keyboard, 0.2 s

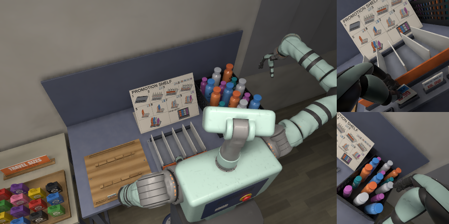R 476 846 914, 2 97 -25, -28 24 93, 81, tips 13 -10 103, 18 89 104, 3 90 105. L 71 1278 620, 22 97 12, 47 0 -88, 0, tips 13 -33 104, 20 -43 106, 5 -46 105. Base. Camera 1348, -1 79 62, 100 1 0

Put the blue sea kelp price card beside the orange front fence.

L> f3 i1 q3 j2
